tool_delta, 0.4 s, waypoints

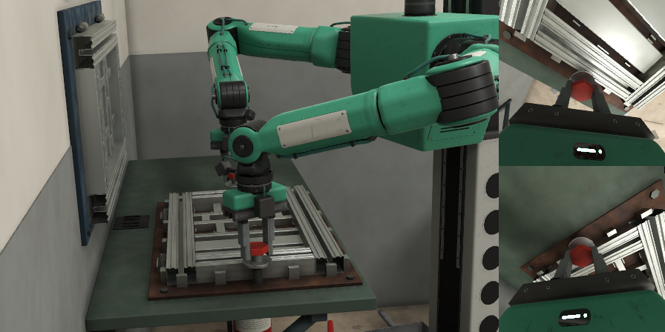R -54 496 1782, 0 100 0, 96 0 -28, 37. L -4 497 1261, 0 100 -1, 87 0 49, 37. Base. Camera 563, -1 26 97, 100 4 0

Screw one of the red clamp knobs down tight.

R500500500500500604495 L500500500500500600495 B500500500
